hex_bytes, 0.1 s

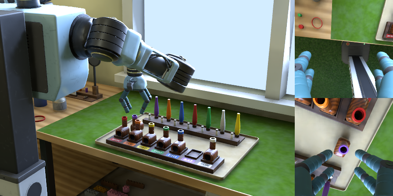R -47 563 1489, 0 100 0, -98 0 20, 39, tips 19 -27 131, 19 28 131, -19 28 131, -19 -27 131. L -361 352 1480, 0 100 0, 89 0 -46, 112, tips 19 66 131, 19 -66 131, -19 -66 131, -19 66 131. Base. Camera 1439, 0 33 94, 100 1 0

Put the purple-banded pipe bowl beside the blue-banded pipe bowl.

8048018547FF8047C8B808008597F38007B08018007BF80180084680A800800800800800800000800800800800800800800800800800800800800800800
